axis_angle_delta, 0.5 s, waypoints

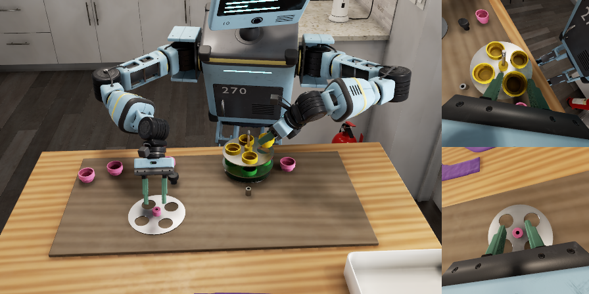R 685 -225 69, 65 11 -75, 17 -99 0, 40. L 428 83 144, -31 -59 -74, -89 45 1, 49. Base. Camera 1614 87 920, -82 -10 -57, -12 99 -1

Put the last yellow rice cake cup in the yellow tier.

right position: 0.0 0.0 0.0
left position: -0.1 -0.9 -0.6; rotation: 0.88 -0.47 0.07 3.6; gripper: 4.6
base: 0.0 0.0 0.0
